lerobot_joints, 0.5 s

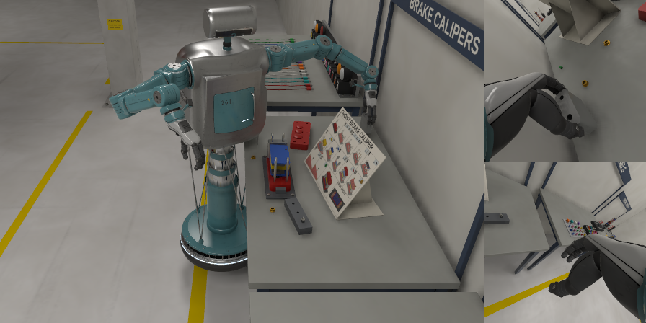R joints 92 62 -60 86 78 -78 11, 578 -392 318, 0 0 -100, 98 17 0, 59, tips 15 10 125, 24 84 125, 6 84 125. L joints 85 103 -111 61 152 -57 -93, 267 688 84, 0 0 -100, -92 40 0, 78, tips 15 -1 125, 24 -94 126, 7 -94 125. Torso joints 300. Base. Camera 1712 -849 1074, -74 42 -53, 49 87 1
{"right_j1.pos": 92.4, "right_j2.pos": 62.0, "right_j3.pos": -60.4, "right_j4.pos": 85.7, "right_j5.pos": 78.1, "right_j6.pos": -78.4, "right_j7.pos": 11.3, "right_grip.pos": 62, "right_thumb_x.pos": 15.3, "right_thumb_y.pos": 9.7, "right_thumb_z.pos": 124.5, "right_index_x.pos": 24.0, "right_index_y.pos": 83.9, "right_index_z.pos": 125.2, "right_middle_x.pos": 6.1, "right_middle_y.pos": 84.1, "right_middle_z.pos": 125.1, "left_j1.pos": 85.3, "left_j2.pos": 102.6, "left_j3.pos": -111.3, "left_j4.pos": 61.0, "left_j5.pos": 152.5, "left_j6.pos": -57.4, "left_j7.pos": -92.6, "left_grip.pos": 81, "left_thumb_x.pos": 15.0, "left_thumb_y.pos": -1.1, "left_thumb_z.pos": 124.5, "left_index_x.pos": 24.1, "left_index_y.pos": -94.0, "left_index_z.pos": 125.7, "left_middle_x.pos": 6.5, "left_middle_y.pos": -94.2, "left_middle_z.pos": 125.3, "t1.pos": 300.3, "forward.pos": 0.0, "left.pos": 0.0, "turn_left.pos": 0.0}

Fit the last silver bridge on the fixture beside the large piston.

{"right_j1.pos": 92.4, "right_j2.pos": 62.0, "right_j3.pos": -60.4, "right_j4.pos": 85.6, "right_j5.pos": 78.1, "right_j6.pos": -78.3, "right_j7.pos": 11.2, "right_grip.pos": 61, "right_thumb_x.pos": 15.3, "right_thumb_y.pos": 10.4, "right_thumb_z.pos": 124.7, "right_index_x.pos": 24.0, "right_index_y.pos": 83.7, "right_index_z.pos": 125.2, "right_middle_x.pos": 6.6, "right_middle_y.pos": 84.1, "right_middle_z.pos": 125.1, "left_j1.pos": 72.8, "left_j2.pos": 113.1, "left_j3.pos": -91.3, "left_j4.pos": 94.1, "left_j5.pos": 132.2, "left_j6.pos": -38.4, "left_j7.pos": -56.5, "left_grip.pos": 66, "left_thumb_x.pos": 16.1, "left_thumb_y.pos": -32.7, "left_thumb_z.pos": 122.3, "left_index_x.pos": 22.9, "left_index_y.pos": -78.8, "left_index_z.pos": 126.5, "left_middle_x.pos": 6.3, "left_middle_y.pos": -78.6, "left_middle_z.pos": 124.2, "t1.pos": 300.4, "forward.pos": 0.0, "left.pos": -0.2, "turn_left.pos": 0.0}
